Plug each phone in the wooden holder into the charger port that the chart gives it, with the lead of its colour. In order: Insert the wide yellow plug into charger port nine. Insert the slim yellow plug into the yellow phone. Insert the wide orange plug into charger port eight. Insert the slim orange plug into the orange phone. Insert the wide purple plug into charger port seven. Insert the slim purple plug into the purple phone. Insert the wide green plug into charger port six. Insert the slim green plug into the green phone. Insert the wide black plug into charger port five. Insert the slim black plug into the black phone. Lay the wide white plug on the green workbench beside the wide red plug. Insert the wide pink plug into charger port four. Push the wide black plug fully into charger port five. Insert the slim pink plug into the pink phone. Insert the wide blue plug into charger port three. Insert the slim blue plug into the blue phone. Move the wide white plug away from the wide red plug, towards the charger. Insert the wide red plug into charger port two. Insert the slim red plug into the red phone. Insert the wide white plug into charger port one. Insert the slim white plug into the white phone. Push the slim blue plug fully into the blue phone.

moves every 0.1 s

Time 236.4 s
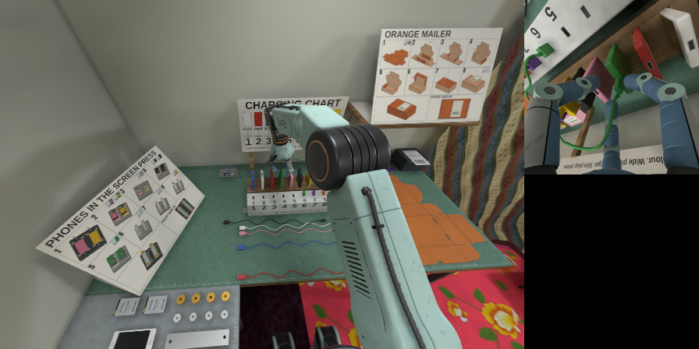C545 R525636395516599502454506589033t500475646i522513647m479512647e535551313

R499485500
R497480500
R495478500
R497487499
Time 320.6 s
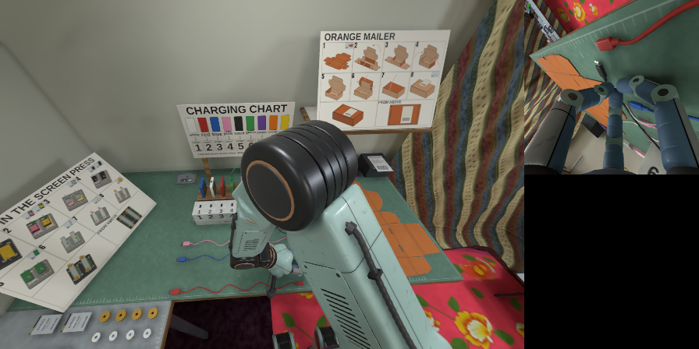C545 R533667309569572511451535580002t500495646i514507645m499507646e511539291

Rt500503498
R500499500499499500500m502497498
R500495500495495503500t500498499i501501500m497499499
R501490500489490507500t500487501i504503501m488505501
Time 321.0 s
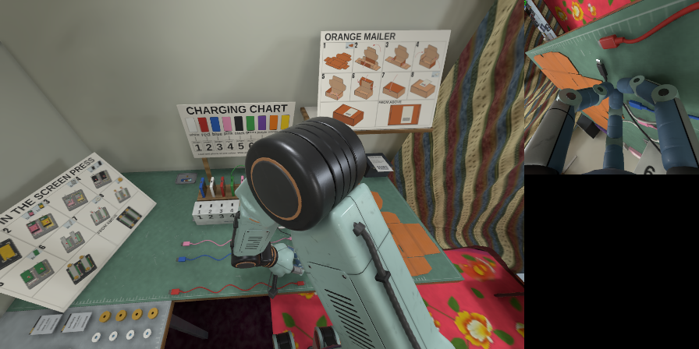C545 R533666309566575510446537575004t500493646i515508645m498507645e512537290

R504488501482482512500t500480500i506504501m482509501
R506488502477474517500i506504501m482507501
R509491504477470519500m488503501
R512495505480468520500t500497500m494500500
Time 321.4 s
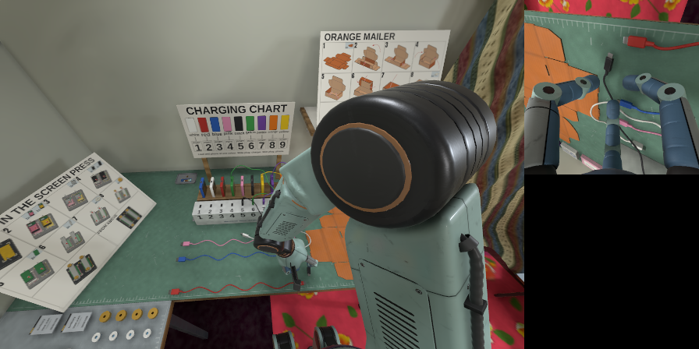C545 R535662310541591504414537535033t500475646i521512646m480513647e528525284

R512498504484469519500
R511500503487473517500
R510500504490475515500t500501500
R509500504492476514500m500499500
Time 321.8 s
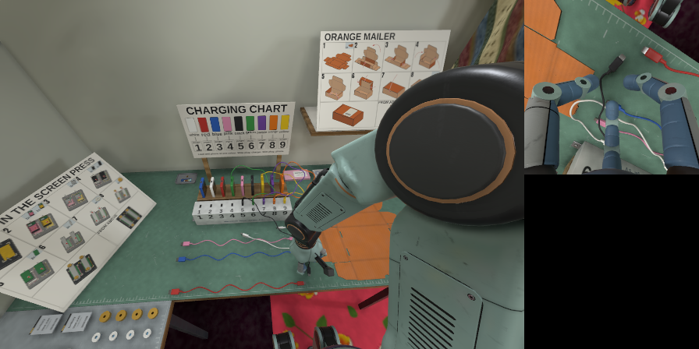C545 R539662312516599498402516492034t500475646i521512646m479513647e541521281

R509500503494477514500
R507500503496480512500
R505500503498485509500
R503500502499491506500
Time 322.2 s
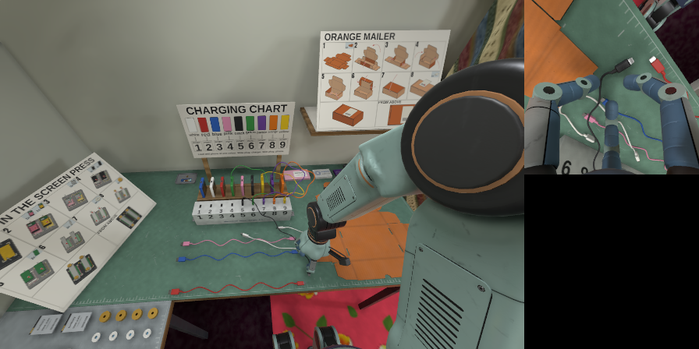C545 R541662313500600495406498467033t500475646i521512646m479512646e546520281

hold
R500500499500499500500
hold
Ri503501500m502499500
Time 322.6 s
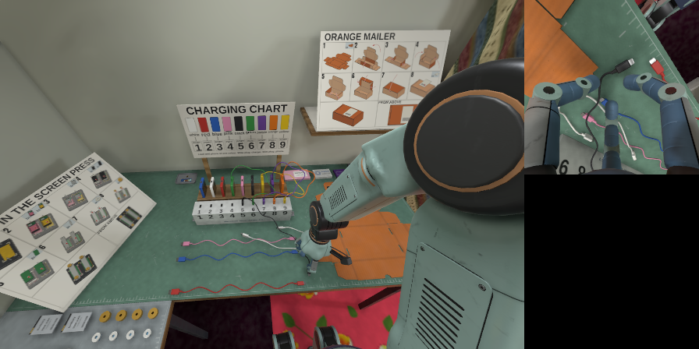C545 R541662313499600495406498465033t500475646i521512646m479512646e547520281

Rt500504501i504502500m503498501
Ri504502500
Rt500504501i504503500m503498500
Rt500505500i505503500m504498500
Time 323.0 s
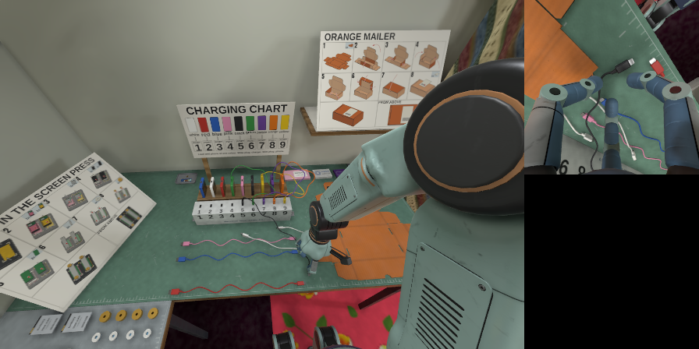C545 R541662313499600495406498465031t500479647i526515646m482510647e547520281

Rt500506499m504498499
Rm504498499
Rt500502500
Rm502499500
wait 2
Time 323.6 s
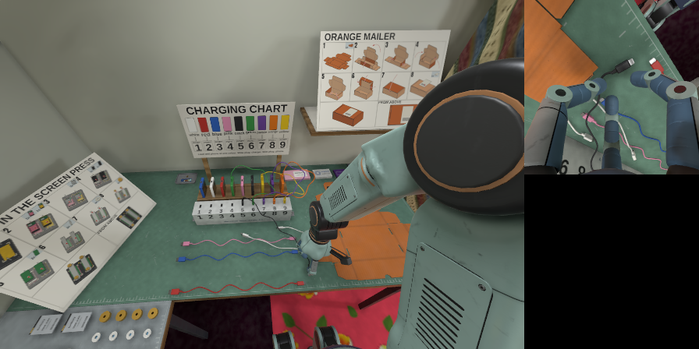C545 R541662313499600495406498465027t500484647i529517646m486508647e547520281

R500502500
R502508499
R504513498
R503514499
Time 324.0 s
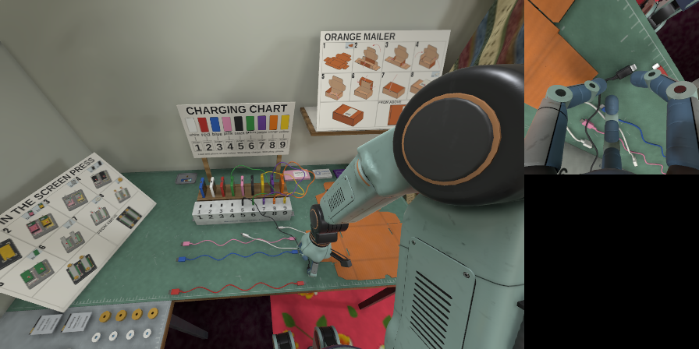C545 R542666312499600495406498465027t500484647i529517646m487508647e547522284

R501514499
R500511500
R500508500
R500504499500500500500
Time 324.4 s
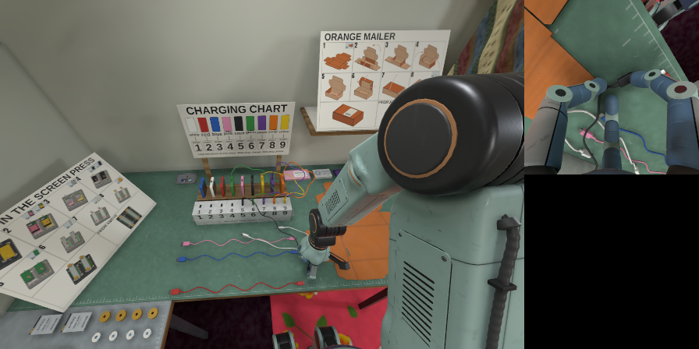C545 R542670312499600495406498465027t500484647i529517646m487508647e546525289

R500502498
R500502498
R500502498
hold
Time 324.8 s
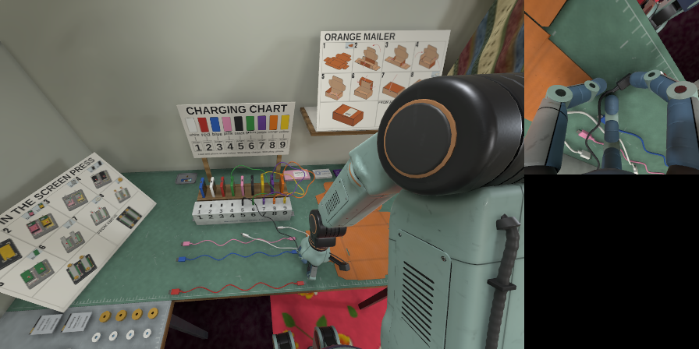C545 R542670311499600495406497465026t500484647i528517646m487508647e546525289

hold
Ri500500501
hold
Rt500505500i498498501m504497500
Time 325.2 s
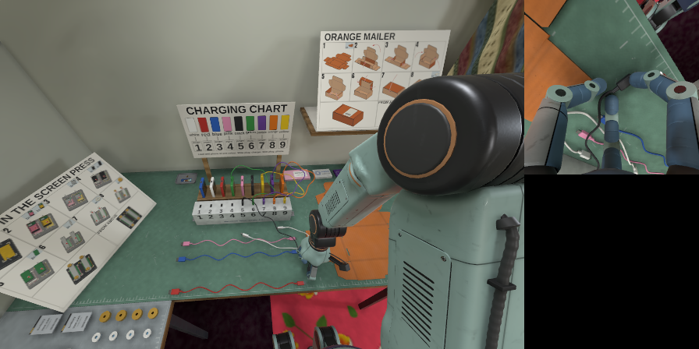C545 R542670311499600495406497465026t500485647i528516646m487508647e546525289

R500502499i498498501
R500502498t500506500i498498501m505497500
R500502497t500506500i498498501m505497500
R499502496t500506499i498498501m505497500
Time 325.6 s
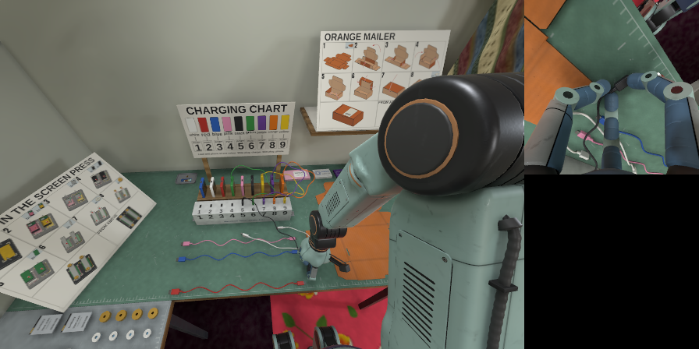C545 R542670310499600495406497465017t500490648i525515646m490505648e546525289

R499502496t500507499i498498501m501500499
R500502496t500503499i497499501
R500501496i497499501
R499500497i498498501
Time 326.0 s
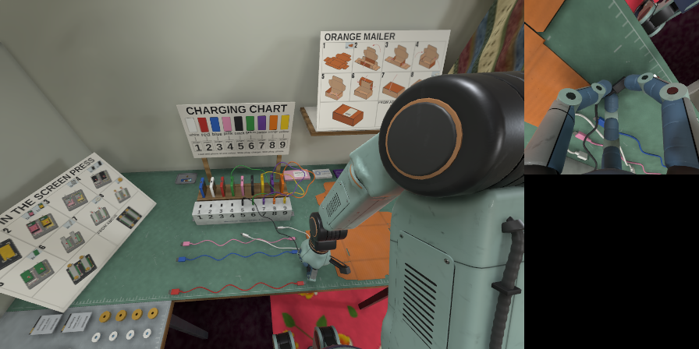C545 R542670309499600495406497465015t500491648i522513646m489506647e546524288

R499499498i497498501
R500496498i496497500
R500493499i495497500
R500490500t500505497i496497498m505497497
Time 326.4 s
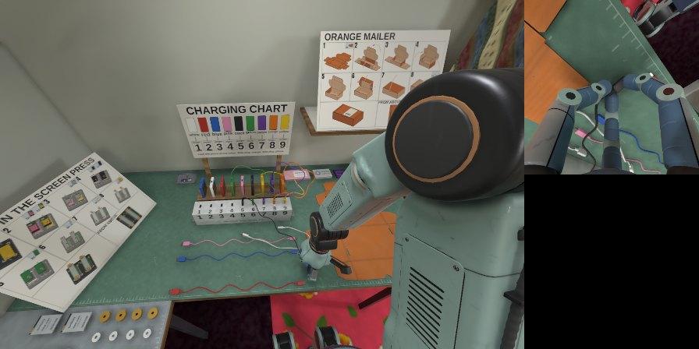C545 R542668309499600495406498465014t500491648i521512648m489506647e546523286

R500487500t500510495i491494495m510494494
R500485500t500513493i486491492m515491491
R500490499t500513493i485491492m515491491
R500497500
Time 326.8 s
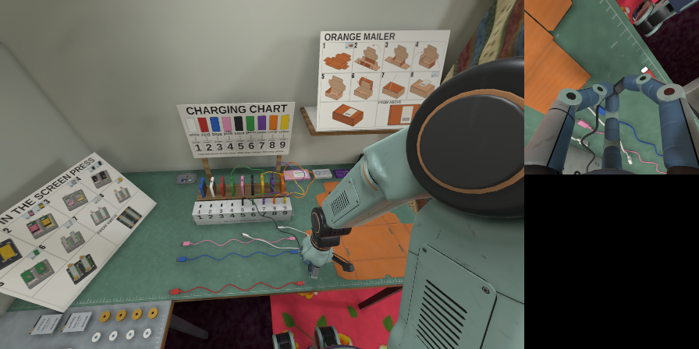C545 R542663309499600495406498465011t500494646i520513647m491506646e547520280

hold
hold
R497500500502507494500
R494499500504514489500
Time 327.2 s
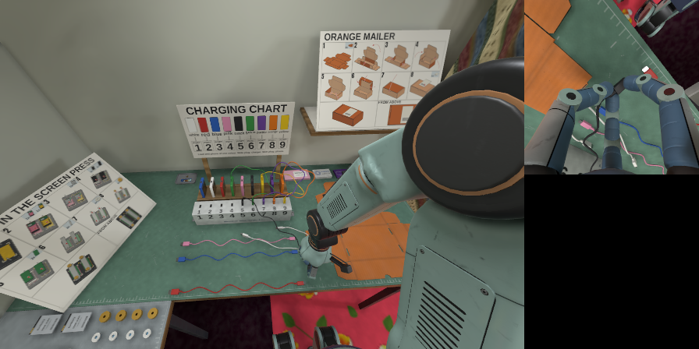C545 R542663309503600496405501469011t500494646i520513647m492506646e546520280

R492499500506517487500
R493500501507518487500
R493500501508518487500
R492501501510520485500
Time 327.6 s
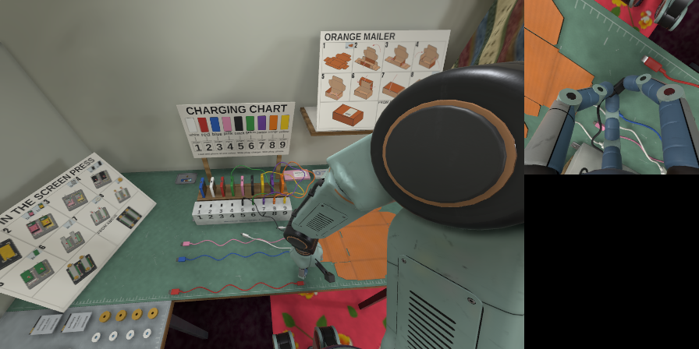C545 R539663309525597503403525499011t500494646i520513647m492506646e539520280

R491501502513522484500
R489501502517524483500
R489502501520525483500
R489503501523524483500
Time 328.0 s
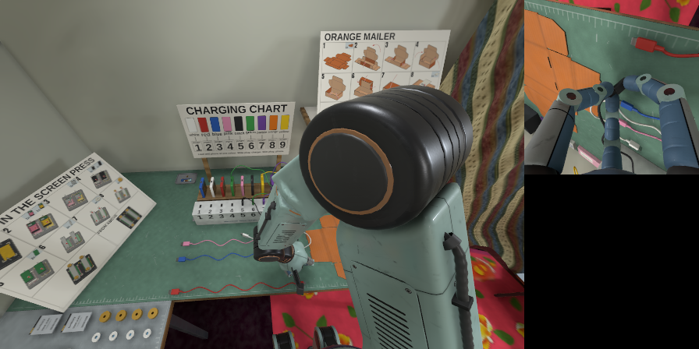C545 R535663310553584514420544541011t500494646i520513647m492506646e526526285

R490504501524522484500
R492504501522519486500
R494503501519515489500
R496502500513509493500
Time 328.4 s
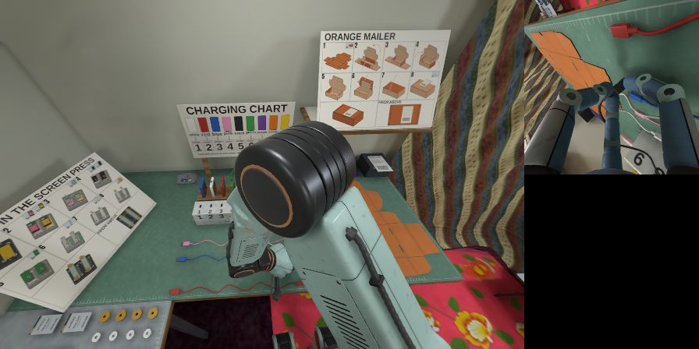C545 R533664311572566521443540572011t500494646i520513647m492506646e510538289

R498501500506504497500
hold
hold
R500501500
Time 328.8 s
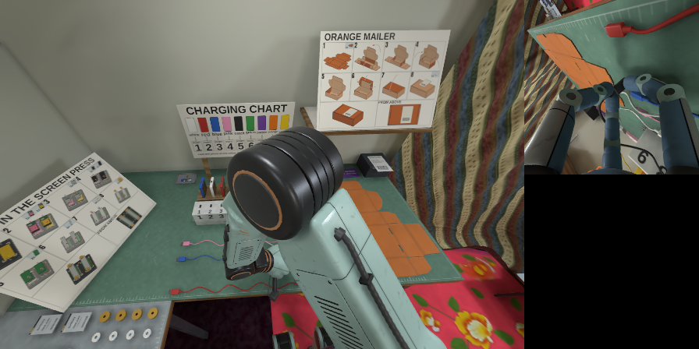C545 R532664311573564522445538574011t500494646i520513647m492506646e507540289

R500503500
R500506500
R500507499
R499505499
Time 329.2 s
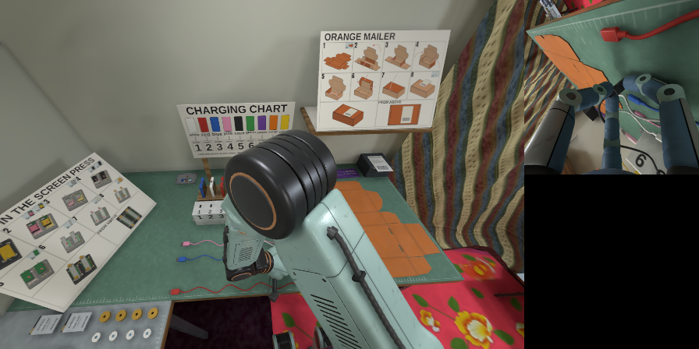C545 R532666311574564522445538574011t500494646i520513647m491506646e506541290

R497504499
R495504499
R494504499499500503500
R494505499497500508500
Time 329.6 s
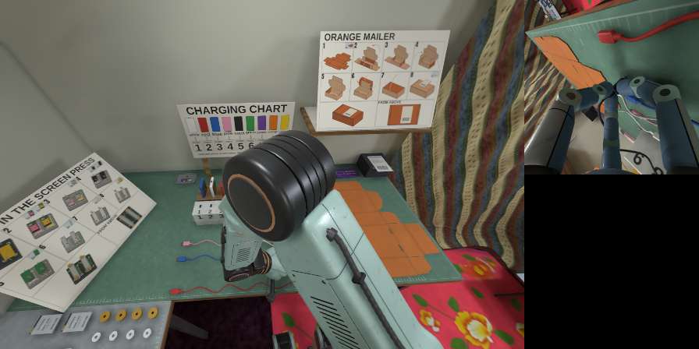C545 R531666311572566521444538574004t500494646i512507642m491505646e506541290

R499505501495500516500
R504505502493500524500t500509496i499499500m511494494
R507505503491500530500t500506498i502500502m507497497
R508503503490500530500t500506498i501499501m506498497
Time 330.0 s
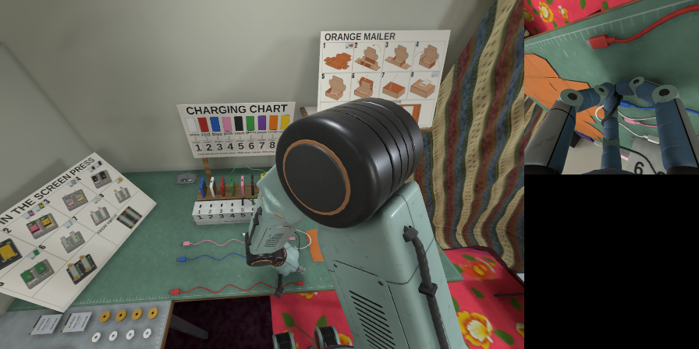C545 R531668310544589512433523570002t500496646i513508644m493503646e520530287

R504500503494500520500t500507497i498498500m508496496
Rt500508496i496498498m510495495
Rt500507496m509495495
Rt500507496m510494494
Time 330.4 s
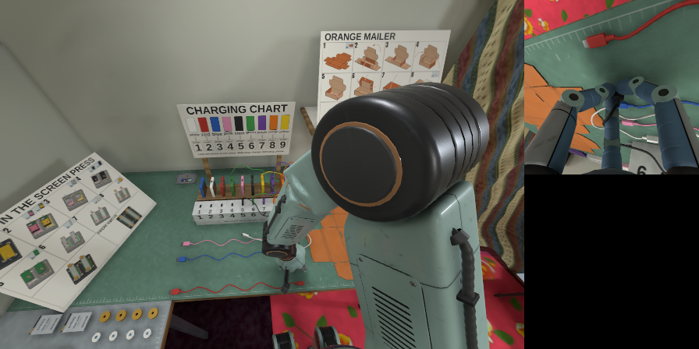C545 R531668311533594509431518570001t500497646i513507643m493505646e529526286

Rt500507496
hold
Ri496498498
Rt500506497i496498499m511494494
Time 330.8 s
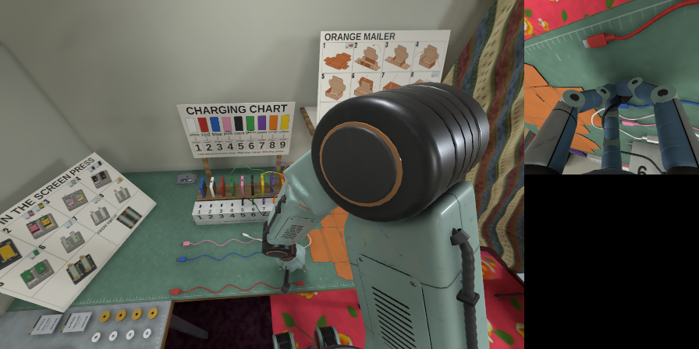C545 R531668311533594509431518570000t500498645i511507643m493504646e529526286

Rt500507496i496497498m512493492
Rt500501502i502501504m504498500
Rm504497500
Rt500502501i501501503
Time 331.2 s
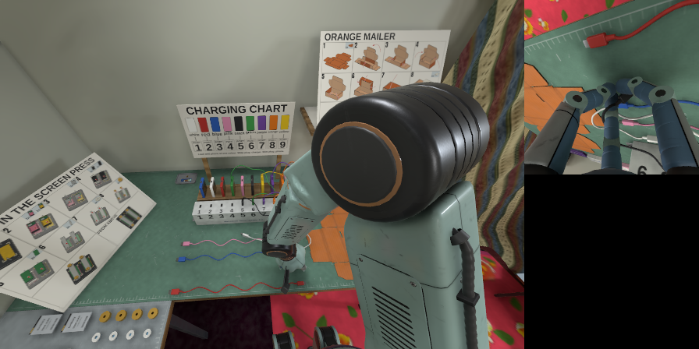C545 R531668311533594509431518570003t500497647i513507646m491505649e529526286

Ri497498501m508495498
Ri496498500m509495498
Rt500496500i503502500m499501500
Ri503502500m497502500
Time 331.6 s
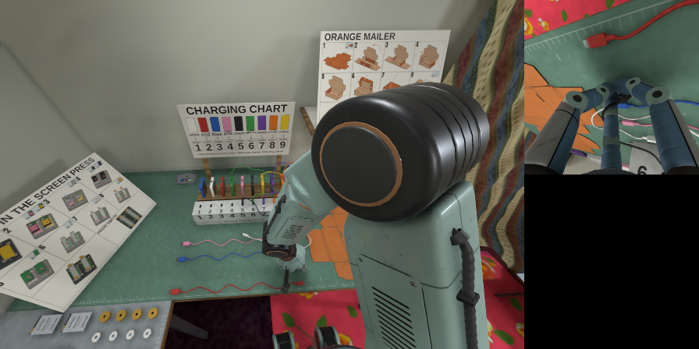C545 R531668311533594509431518570003t500495648i512507647m490505650e529526286

Rt500496500m497502500
Rt500496500i503502500m497502500
Rt500496500i503502500m497502500
Rt500496500m497502500
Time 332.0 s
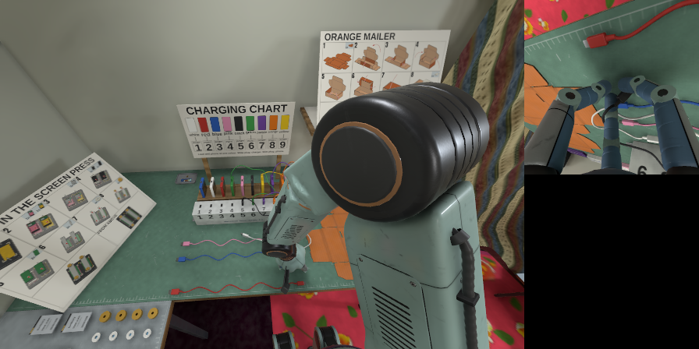C545 R531668311533594509431518570012t500491648i516509647m487507650e529526286

Rt500496500i503502500m497502500
Rt500496500i503502500m497502500
Rt500496499i503502499m497502499
Rt500496499i503502499m497502499
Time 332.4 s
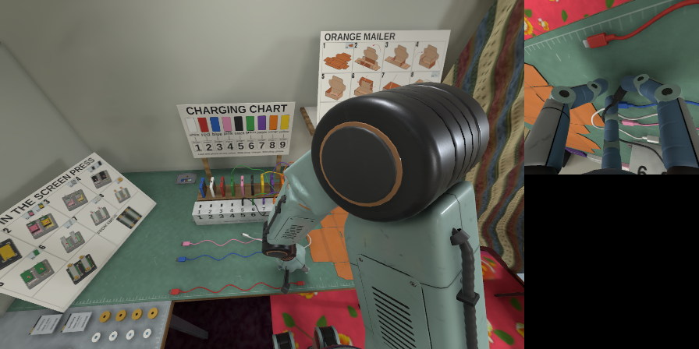C545 R531668311533594509431518570020t500486647i519511646m484509649e529526286

Rt500496499i503502499m497502499
Rt500496499i504502500m497502500
Rt500496499i505502500m497502499
Rt500495500i505503501m497502500
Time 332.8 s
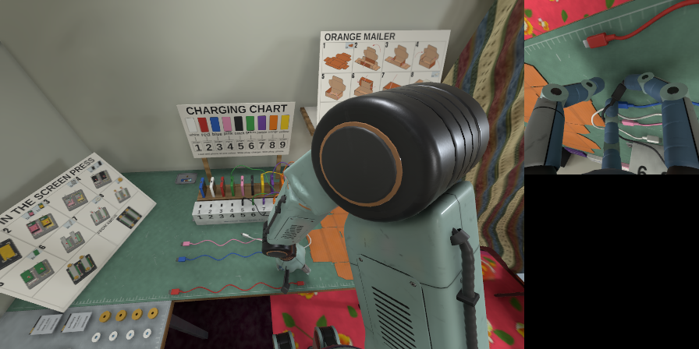C545 R531668311533594509431518570028t500481646i523513646m481511649e529526286

Rt500494500i505503500m497502499
Ri505503500
Rt500497500i504502500
Rm500500499
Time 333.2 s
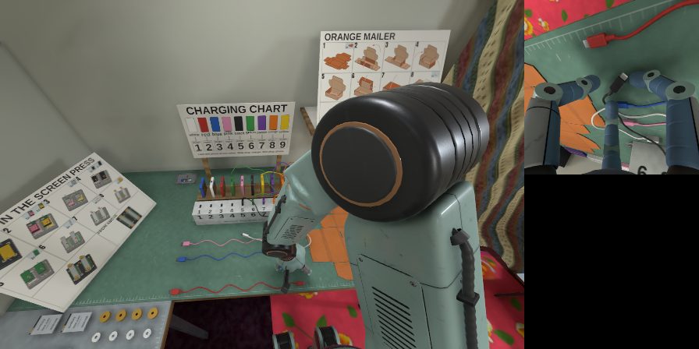C545 R531668311533594509431518570039t500475646i528516646m478513648e529526286

hold
hold
hold
hold
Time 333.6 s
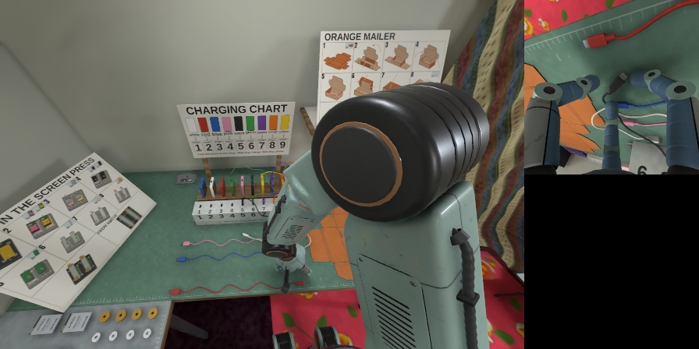C545 R531668311533594509431518570039t500475646i529517646m479513647e529526286

hold
hold
R501494500498496503500
R501488501495491506500
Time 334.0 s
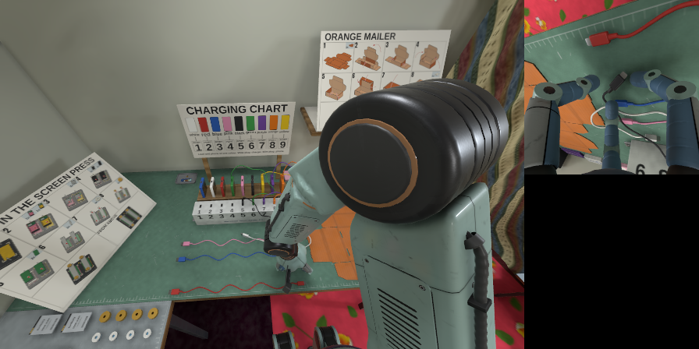C545 R531666311530595509427517566039t500475646i529517646m479513647e530525285

R503488504493486510500
R505492507491483512500
R506495509491482513500
R506496510493482513500
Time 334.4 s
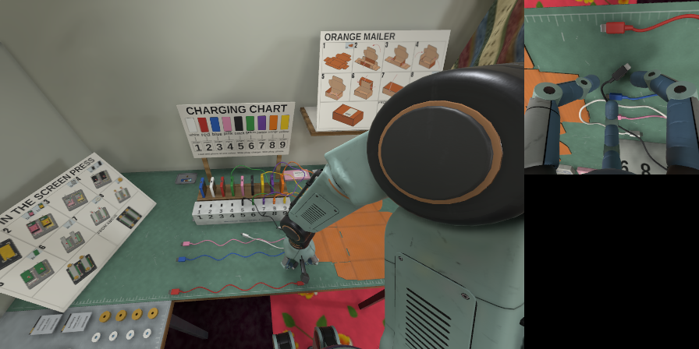C545 R533663314511599501411509545039t500475646i529517646m479513647e539521281

R506497510494482512500
R505498509496485510500
R503499506498489508500
R501500503499493505500
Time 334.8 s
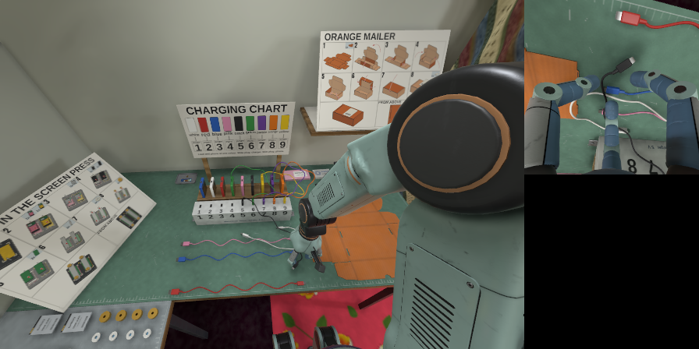C545 R534662317498600497404498528039t500475646i529517646m479513647e544521282

hold
hold
hold
Rt500504501m503498500
hold
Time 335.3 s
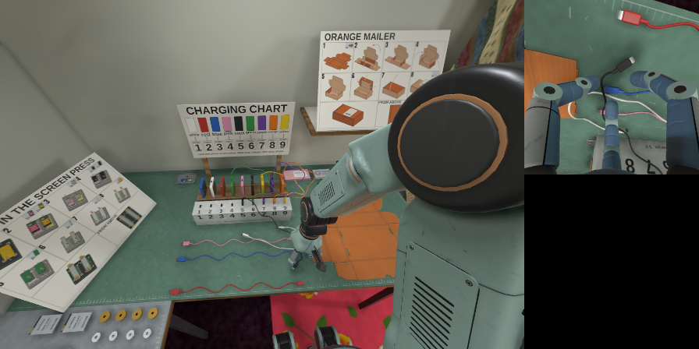C545 R534662317496600497403497525039t500475646i529517646m479513647e545521283

Rt500504501
Rt500506500m503498501
Rt500506499m503498500
Rm504498500
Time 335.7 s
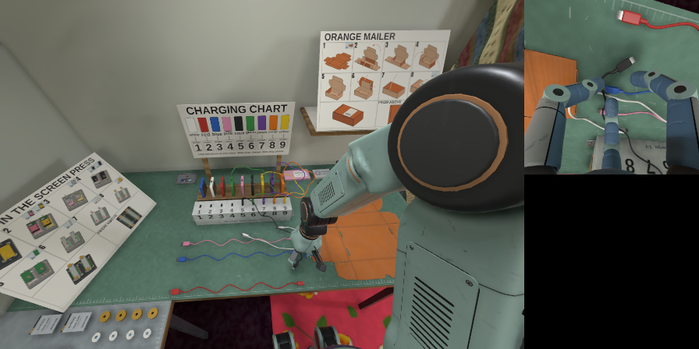C545 R534662317496600497403497525032t500482647i529517646m482510647e545521283

Rm504498499
hold
hold
R501505497499499500500m501499500
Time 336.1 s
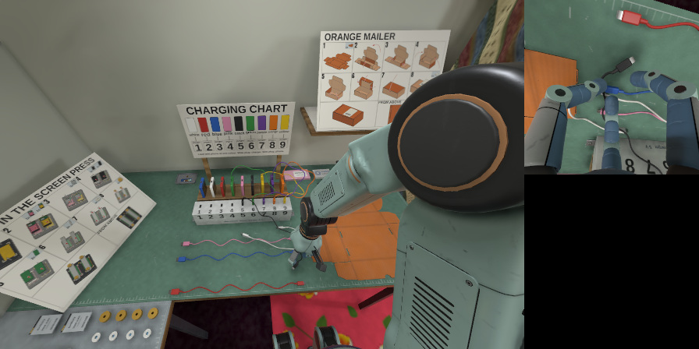C545 R534662317496600497403497525027t500485646i529517646m486508647e545521283

R501510495499497500500
R501513496
R501513498500499499500
R500513499
